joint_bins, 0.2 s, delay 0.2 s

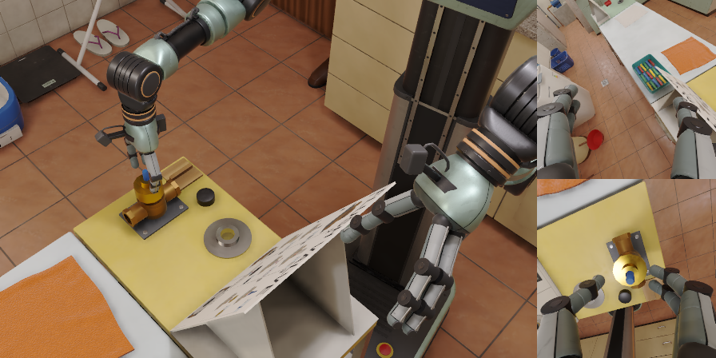R joints 0 27 94 27 -89 119, 436 -385 132, 8 0 -100, -46 -89 -4, 61, tips 0 -39 145, 12 39 146, -12 39 147. L joints 26 -7 123 10 -103 49, 591 152 485, 70 -28 -66, -60 -72 -34, 126, tips 0 75 145, 12 -74 147, -12 -74 147. Torso joints 931. Base. Camera 938 245 1036, -53 -36 -77, -57 82 1

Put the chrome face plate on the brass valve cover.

111 106 153 103 135 127 129 128 128 128 128 128 128 128 128 128 128 128 128 128 128 128 255 128 128 128 128 128 128 128 128 128 128 128 128 128
